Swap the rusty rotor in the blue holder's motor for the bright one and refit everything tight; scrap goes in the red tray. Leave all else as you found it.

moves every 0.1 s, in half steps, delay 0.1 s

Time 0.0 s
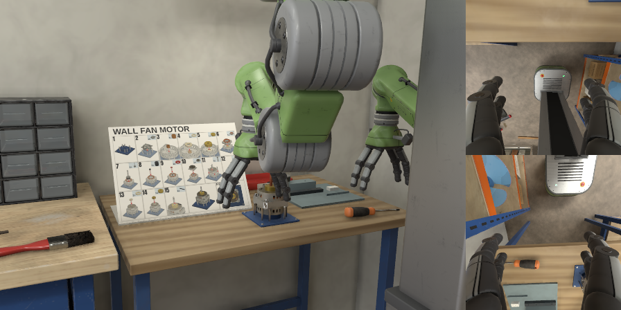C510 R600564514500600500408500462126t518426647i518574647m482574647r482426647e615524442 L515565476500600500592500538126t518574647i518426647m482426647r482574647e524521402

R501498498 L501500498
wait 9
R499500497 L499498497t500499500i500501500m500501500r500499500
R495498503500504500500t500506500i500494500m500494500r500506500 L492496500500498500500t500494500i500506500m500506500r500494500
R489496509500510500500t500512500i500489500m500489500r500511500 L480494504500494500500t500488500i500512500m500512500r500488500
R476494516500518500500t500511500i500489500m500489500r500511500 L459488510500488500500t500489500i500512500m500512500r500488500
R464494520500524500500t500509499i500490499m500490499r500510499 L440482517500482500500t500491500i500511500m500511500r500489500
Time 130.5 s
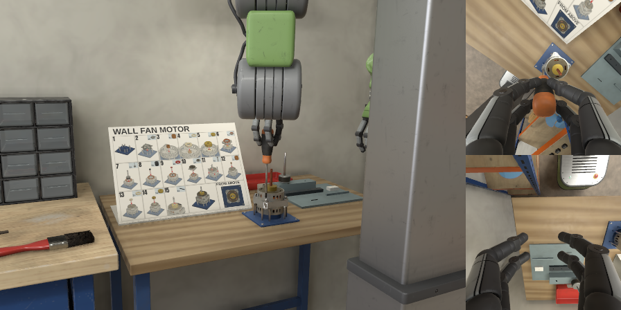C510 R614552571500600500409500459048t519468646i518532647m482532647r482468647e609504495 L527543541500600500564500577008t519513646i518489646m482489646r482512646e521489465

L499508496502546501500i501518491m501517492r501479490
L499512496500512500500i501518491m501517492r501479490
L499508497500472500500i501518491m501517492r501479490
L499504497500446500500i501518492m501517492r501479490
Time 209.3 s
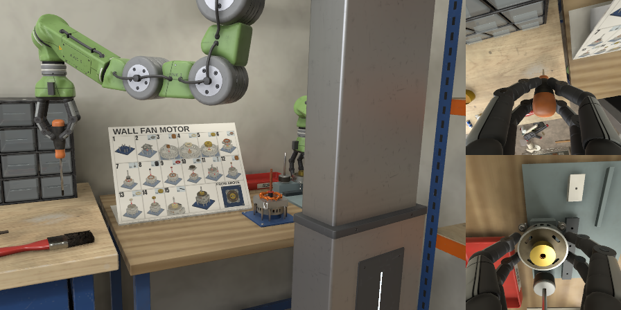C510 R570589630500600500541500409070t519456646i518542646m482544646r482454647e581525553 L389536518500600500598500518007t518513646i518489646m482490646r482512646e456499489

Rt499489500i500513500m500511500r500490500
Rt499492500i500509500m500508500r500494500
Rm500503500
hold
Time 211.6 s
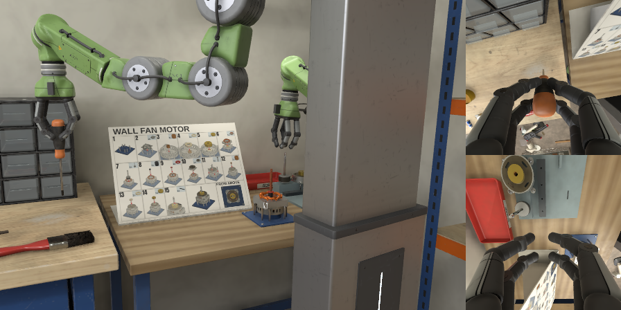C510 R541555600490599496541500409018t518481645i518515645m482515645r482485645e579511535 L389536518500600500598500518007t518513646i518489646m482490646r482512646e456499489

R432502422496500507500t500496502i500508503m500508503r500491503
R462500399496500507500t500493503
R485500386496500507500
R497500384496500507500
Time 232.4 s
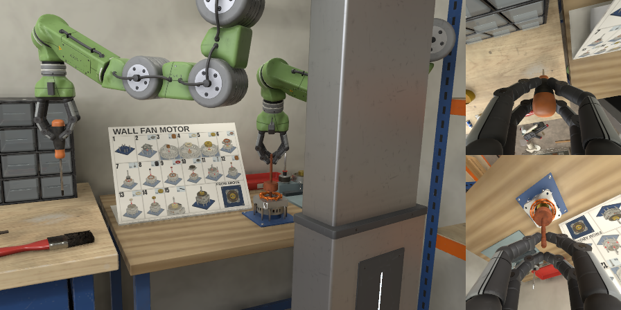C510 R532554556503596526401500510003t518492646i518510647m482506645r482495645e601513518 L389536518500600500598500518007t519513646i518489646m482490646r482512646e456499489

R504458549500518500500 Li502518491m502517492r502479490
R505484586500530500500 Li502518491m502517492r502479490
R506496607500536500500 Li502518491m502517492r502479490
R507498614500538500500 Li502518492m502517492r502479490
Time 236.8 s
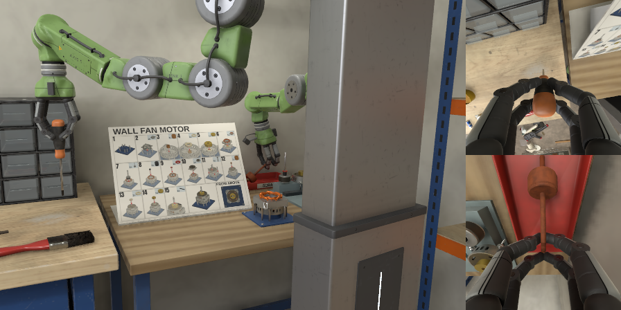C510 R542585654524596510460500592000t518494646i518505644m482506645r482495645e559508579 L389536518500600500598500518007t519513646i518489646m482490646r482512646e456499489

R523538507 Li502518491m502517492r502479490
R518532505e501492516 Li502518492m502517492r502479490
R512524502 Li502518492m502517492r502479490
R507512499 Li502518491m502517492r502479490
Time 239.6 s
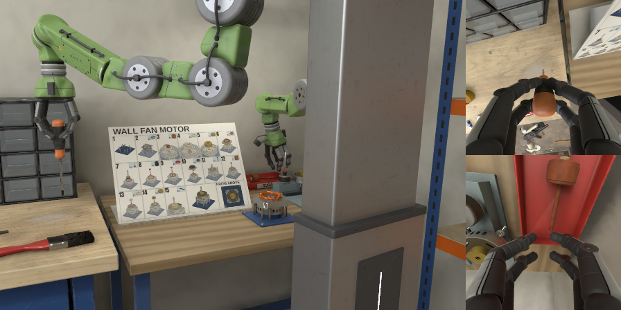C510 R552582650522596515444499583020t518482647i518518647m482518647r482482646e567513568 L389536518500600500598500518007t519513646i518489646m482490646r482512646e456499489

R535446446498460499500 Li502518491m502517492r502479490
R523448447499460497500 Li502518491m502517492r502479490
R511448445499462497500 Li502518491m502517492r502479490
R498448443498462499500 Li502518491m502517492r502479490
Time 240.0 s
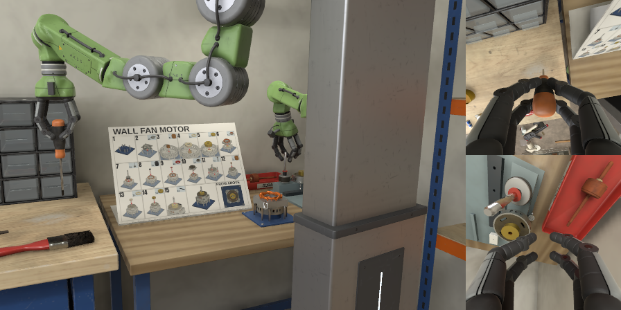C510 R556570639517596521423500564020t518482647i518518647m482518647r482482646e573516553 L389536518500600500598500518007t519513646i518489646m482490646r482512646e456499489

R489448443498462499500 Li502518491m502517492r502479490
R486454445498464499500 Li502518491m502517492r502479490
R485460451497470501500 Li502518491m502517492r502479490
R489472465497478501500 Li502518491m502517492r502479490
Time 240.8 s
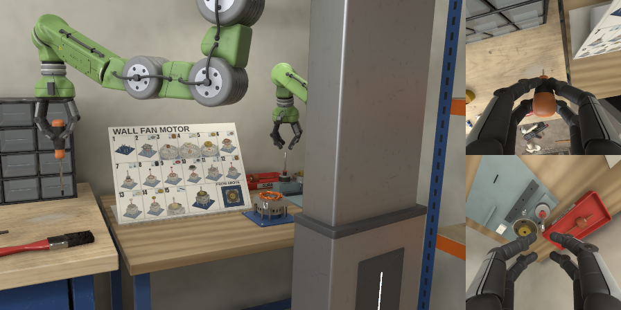C510 R552558625510596525407500536020t518482647i518518647m482518647r482482646e577515540 L389536518500600500598500518007t519513646i518489646m482490646r482512646e456499489

Li502518491m502517492r502479490
R504500497 Li502518491m502517492r502479490
R505510498 Li502518491m502517492r502479490
R504520500 Li502518491m502517492r502479490
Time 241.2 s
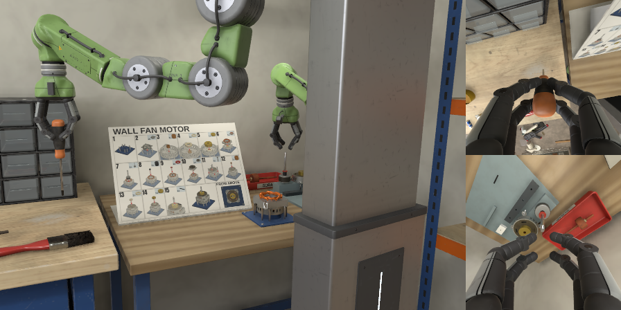C510 R552559625510596525407500536020t518482647i518518647m482518647r482482646e577515540 L389536518500600500598500518007t519513646i518489646m482490646r482512646e456499489

R502530501 Li502518491m502517492r502479490
R503536499 Li502518491m502517492r502479490
R503536499 Li502518491m502517492r502479490
R504534497 Li502518491m502517492r502479490
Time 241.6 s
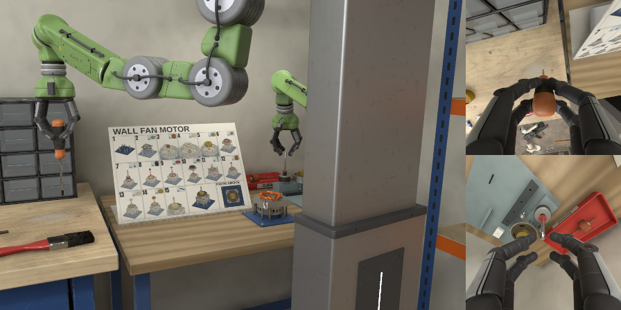C510 R552566625510596525407500536020t518482647i518518647m482518647r482482646e577518540 L389536518500600500598500518007t519513646i518489646m482490646r482512646e456499489

R504534497 Li502518491m502517492r502479490
R504534497 Li502518491m502517492r502479490
R503528499 Li502518491m502517492r502479490
R503522499 Li502518491m502517492r502479490
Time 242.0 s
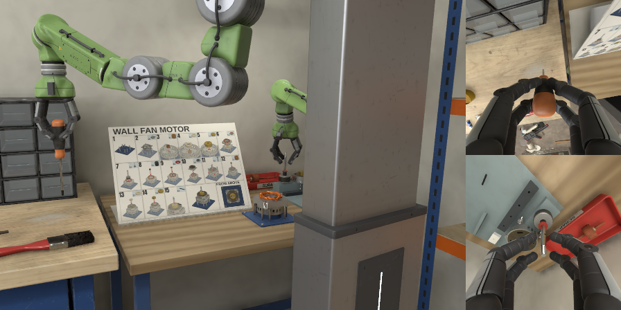C510 R552573625510596525407500536020t518482647i518518647m482518647r482482646e578520539 L389536518500600500598500518007t519513646i518489646m482490646r482512646e456499489

R501512498 Li502518491m502517492r502479490
R501504498 Li502518491m502517492r502479490
Li502518491m502517492r502479490
Li502518491m502517492r502479490
Rt500503500i500497500m500496500r500502500 Li502518491m502517492r502479490
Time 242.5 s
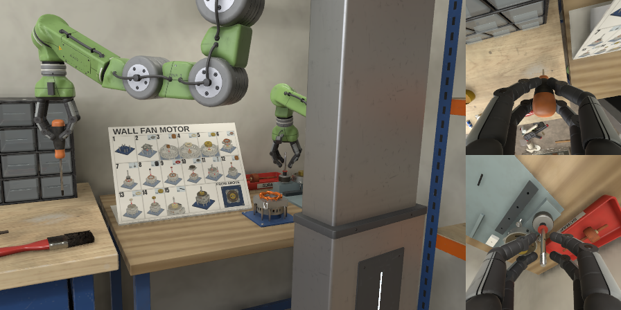C510 R552575625510596525407500536020t518482647i518518647m482518647r482482646e578521539 L389536518500600500598500518007t519513646i518489646m482490646r482512646e456499489

Rt500505500i500494500m500494500r500504500 Li502518491m502517492r502479490
Rr500504500 Li502518491m502517492r502479490
Rt500505500i500494500m500494500r500504500 Li502518491m502517492r502479490
Rt500505500i500494500m500494500r500504500 Li502518491m502517492r502479490
Rt500505500i500494499m500494499r500504500 Li502518491m502517492r502479490
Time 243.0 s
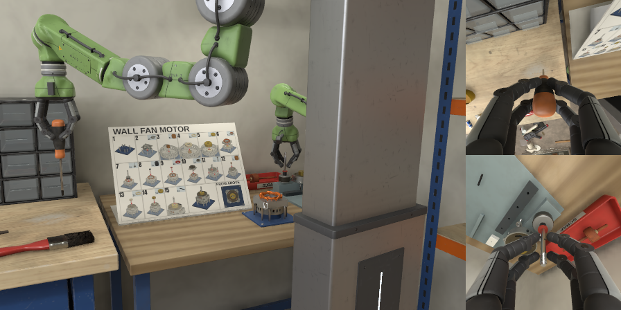C510 R552575625510596525407500536007t518489647i518512647m482511647r482486646e578521539 L389536518500600500598500518007t519513646i518489646m482490646r482512646e456499489

Rt501500500i500499499m500494499r500504500 Li502518491m502517492r502479490
Rr500504500 Li502518491m502517492r502479490
Rm500497500r500504500 Li502518491m502517492r502479490
Ri500499500r500505500 Li502518491m502517492r502479490
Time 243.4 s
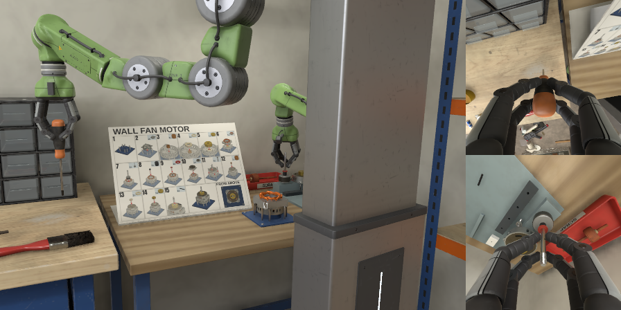C510 R552575625510596525407500536006t519489647i518511647m482505647r482491647e578521539 L389536518500600500598500518007t519513646i518489646m482490646r482512646e456499489

Rr500505500 Li502518491m502517492r502479490
Rt499506497i500492497m500492496r500507496 Li502518491m502517492r502479490
Rt499512495i500484493m500484492r500515492 Li502518491m502517492r502479490
Rt500515493i500479489m500478488r500520488 Li502518491m502517492r502479490
Li502518491m502517492r502479490
Li502518491m502517492r502479490
Li502518491m502517492r502479490
Li502518491m502517492r502479490
Li502518491m502517492r501479490
R503496499 Li502518491m502517492r501479490
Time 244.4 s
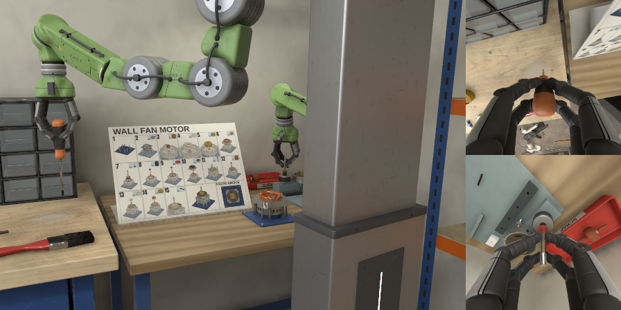C510 R552575625510596525407500536002t519491646i518509646m482504646r482494646e578521539 L389536518500600500598500518007t519513646i518489646m482490646r482512646e456499489

R503490499 Li502518491m502517492r501479490
R503482499 Li502518491m502517492r501479490
R501476498 Li502518491m502517492r501479490
R501474498 Li502518491m502517492r501479490
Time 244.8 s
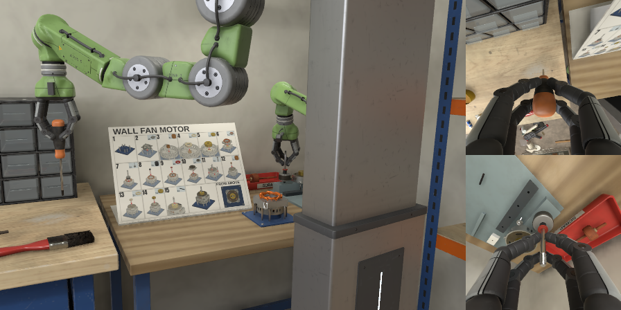C510 R552572625510596525407500536002t519491646i518509646m482504646r482494646e578520539 L389536518500600500598500518007t519513646i518489646m482490646r482512646e456499489

R503470499 Li502518491m502517492r501479490
R503468499 Li502518491m502517492r501479490
R503460499 Li502518491m502517492r501479490
R502450496 Li502518491m502517492r501479490
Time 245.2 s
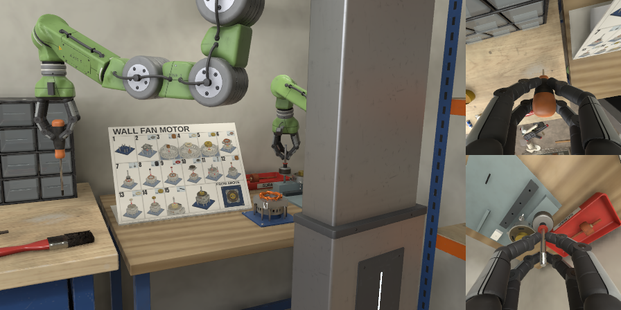C510 R552565625510596525407500536002t519491646i518509646m482504646r482494646e577518540 L389536518500600500598500518007t519513646i518489646m482490646r482512646e456499489

R498436483 Li502518491m502517492r501479490
R491430466e498482490 Li502518491m502517492r501479490
R470450444498498499500 Li502518492m502517492r501479490
R453480426 Li502518492m502517492r501479490
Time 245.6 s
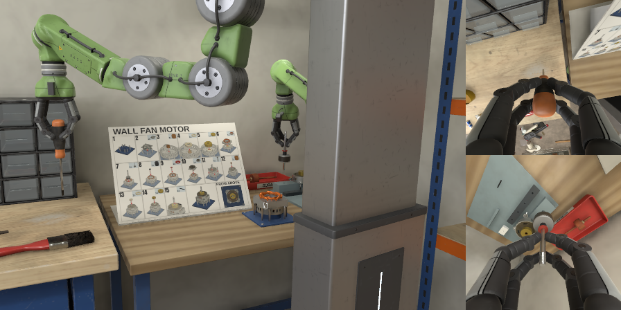C510 R549553619510596525407500536002t519491646i518509646m482504646r482494646e578514537 L389536518500600500598500518007t519513646i518489646m482490646r482512646e456499489

R462496408e515508454 Li502518491m502517492r501479490e499498502
R482498396499498502500e530512441 Li502518491m502517492r501479490
R492500390 Li502518491m502517492r501479490
R493500391 Li502518491m502517492r501479490
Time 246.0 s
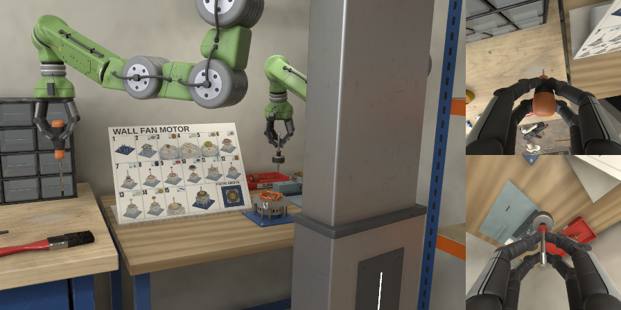C510 R543553598509596526406500534002t519491646i518509646m482504646r482494646e584515524 L389536518500600500598500518007t519513646i518489646m482490646r482512646e456499489

R486500392498498499500 Li502518491m502517492r501479490
R478500394 Li502518491m502517492r501479490
R474500394497498501500 Li502518491m502517492r501479490
R474502394 Li502518491m502517492r501479490
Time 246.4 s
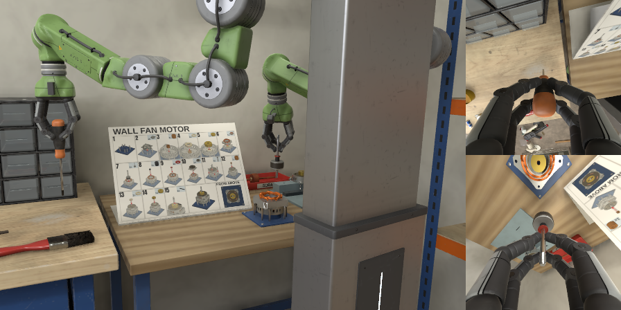C510 R538553575509596526406500533002t519491646i518509646m482504646r482494646e594512516 L389536518500600500598500518007t519513646i518489646m482490646r482512646e456499489

R473500396497498501500 Li502518491m502517492r501479490
R477504405 Li502518491m502517492r501479490
R487522435 Li502518491m502517492r501479490
R495542466 Li502518491m502517492r501479490
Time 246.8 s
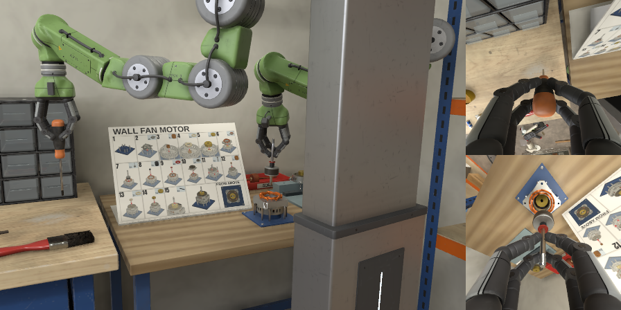C510 R533555557509596526405500532002t519491646i518509646m482504646r482494646e600512518 L389536518500600500598500518007t519513646i518489646m482490646r482512646e456499489

R499550488 Li502518491m502517492r501479490
R502546496 Li502518491m502517492r501479490
R503536499 Li502518491m502517492r501479490
R503526499 Li502518491m502517492r501479490
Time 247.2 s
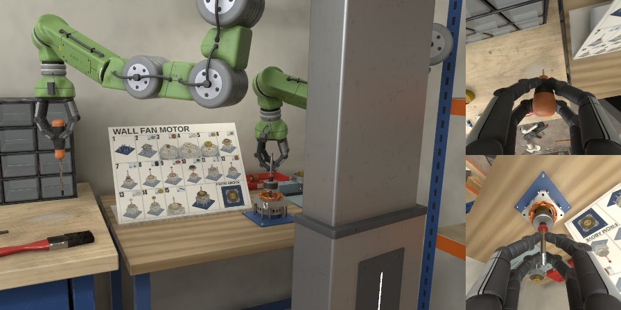C510 R533565556509596525405500532002t519491646i518509646m482504646r482494646e601516518 L389536518500600500598500518007t519513646i518489646m482490646r482512646e456499489

R504512497 Li502518491m502517492r501479490
R504502497 Li502518491m502517492r501479490
Li502518491m502517492r501479490
Li502518491m502517492r501479490
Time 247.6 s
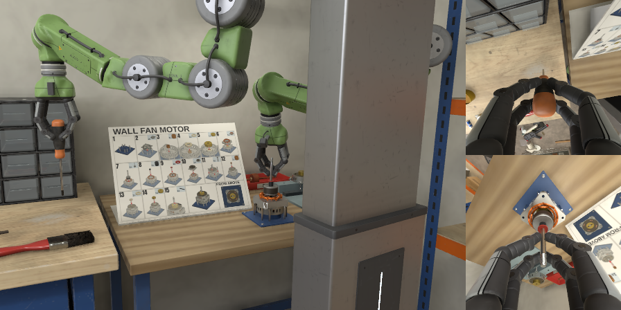C510 R533566556509596525405500532002t519491646i518509646m482504646r482494646e601517518 L389536518500600500598500518007t519513646i518489646m482490646r482512646e456499489

Li502518491m502517492r501479490
R502500501 Li502518491m502517492r501479490
R504502502 Li502518491m502517492r501479490
R505504503e498514499 Li502518491m502517492r501479490e500498500
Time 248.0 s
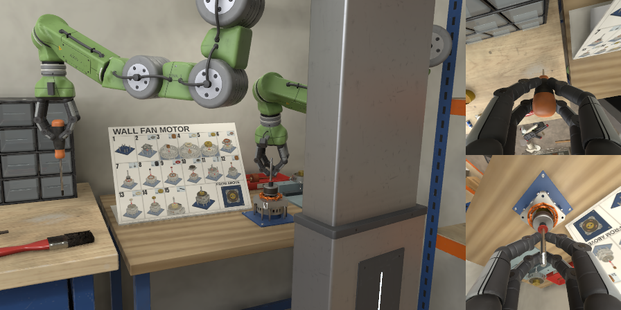C510 R533567556509596525405500532002t519491646i518509646m482504646r482494646e601517518 L389536518500600500598500518007t519513646i518489646m482490646r482512646e456499489

R505504503 Li502518491m502517492r501479490
R504506502 Li502518491m502517492r501479490
R502506501 Li502518491m502517492r501479490
R503506499 Li502518491m502517492r501479490
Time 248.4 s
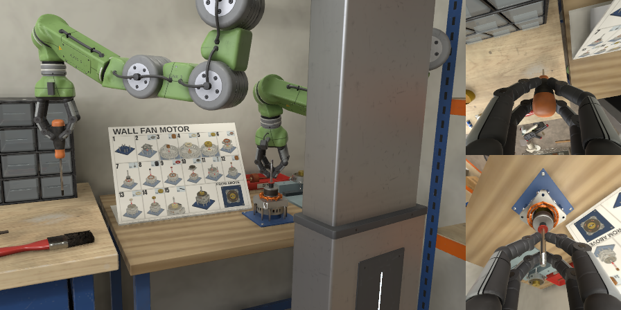C510 R533569557509596525405500532002t519491646i518509646m482504646r482494646e601519518 L389536518500600500598500518007t519513646i518489646m482490646r482512646e456499489

R503504499 Li502518491m502517492r501479490
Li502518491m502517492r501479490
Li502518491m502517492r501479490
Li502518491m502517492r501479490
Li502518491m502517492r501479490
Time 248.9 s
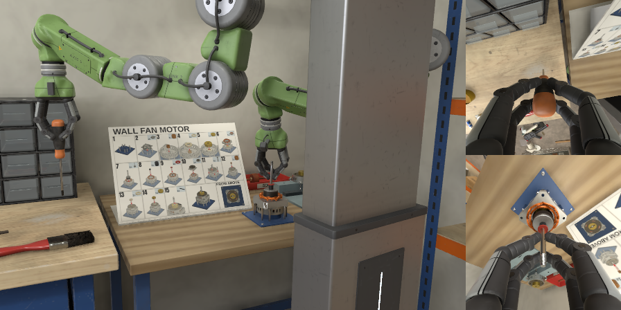C510 R533569557509596525405500532002t519491646i518509646m482504646r482494646e601519518 L389536518500600500598500518007t519513646i518489646m482490646r482512646e456499489

Li502518492m502517493r501479490
R502498496 Li502518492m502517493r501479490
R503500495 Li502518491m502517492r501479490
R503504495 Li501518491m502517492r501479490
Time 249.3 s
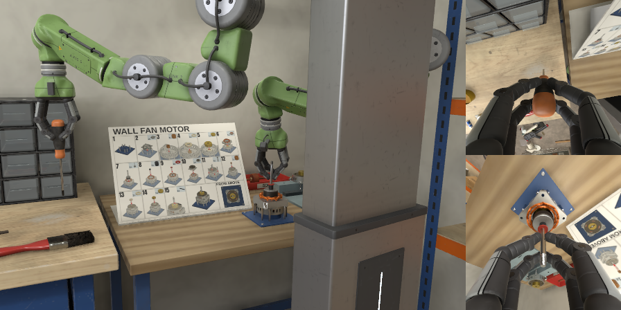C510 R533569556509596525405500532002t519491646i518509646m482504646r482494646e601519518 L389536518500600500598500518007t519512646i518489646m482489646r482512646e456499489

R502506496 Li501518491m502517492r501479490
R502508496 Li501518491m502517492r501479490
R501510498 Li501518491m502517492r501479490
R501512498 Li501518491m502517492r501479490
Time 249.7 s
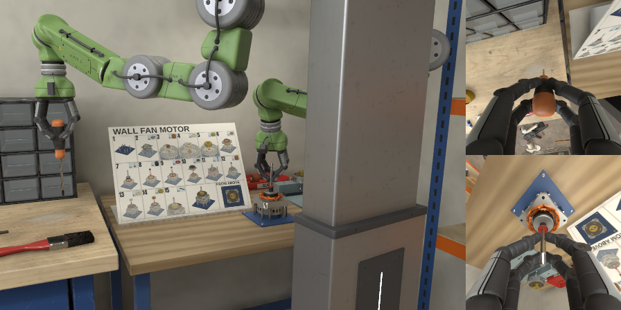C510 R533571556509596525405500532002t519491646i518509646m482504646r482494646e601520518 L389536518500600500598500518007t519513646i518489646m482489646r482512646e456499489

R503514499 Li501518491m502517492r501479490
R503514499 Li501518491m502517492r501479490
R503510499 Li501518491m502517492r501479490
Li501518491m502517492r501479490
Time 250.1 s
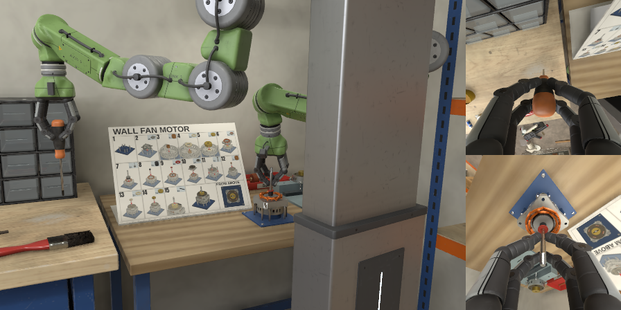C510 R533575556509596525405500532002t519491646i518509646m482504646r482494646e601521518 L389536518500600500598500518007t519513646i518489646m482489646r482512646e456499489

Li501518491m502517492r501479490
Li501518491m502517492r501479490
Li501518491m502517492r501479490
R503500499t500511495i499485493m500484492r500515493 Li501518491m502517492r501479490
Rt500504499i500495498m500494498r500505498 Li501518491m502517492r501479490
Rt500499500i500501500m500501500r500499500 Li501518491m501517492r501479490
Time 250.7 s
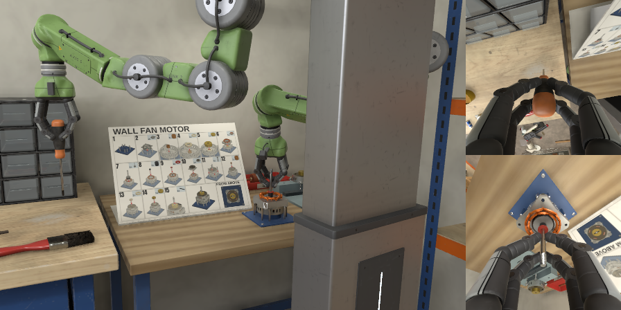C510 R533575556509596525405500532004t519490646i518510646m482505647r482493646e601521518 L389536518500600500598500518007t519513646i518489646m482489646r482512646e456499489

Rt500499500i500501500m500501500r500499500 Li501518491m501517492r501479490
Rt500498500i500501500m500502500r500499500 Li501518491m501517492r501479490
Rt500498500i500502500m500502500r500498500 Li501518491m501517492r501479490
Rt500494500i500505500m500507500r500494500 Li501518491m501517492r501479490
Rt500491500i500509500m500513500r500490500 Li501518491m501517492r501479490
Rt500494500i500507500r500491500 Li501518491m501517492r501479490
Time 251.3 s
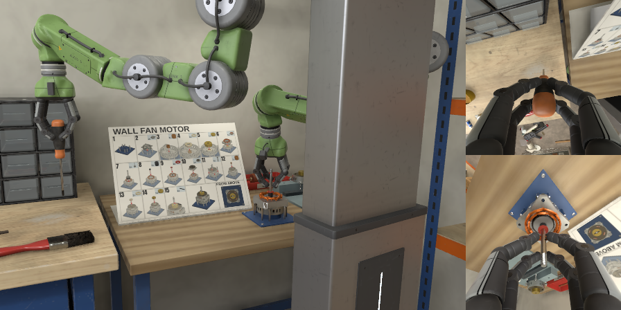C510 R533575556509596525405500532016t519483646i518516646m482512647r482486646e601521518 L389536518500600500598500518007t519513646i518489646m482489646r482512646e456499489

Rt500497500 Li501518491m501517492r501480490
Rr500497500 Li501518491m501517492r501480490
Li501518491m501517492r501479490
Li501518491m501517492r501479490
Li501518491m501517492r501480490
Li501518491m501517492r501480490
Li501518492m501517492r501480491
Li501518492m501517492r501480491
R503498499t500497500i500503500m500503500r500497500e500488500 Li501518491m501517491r501480490
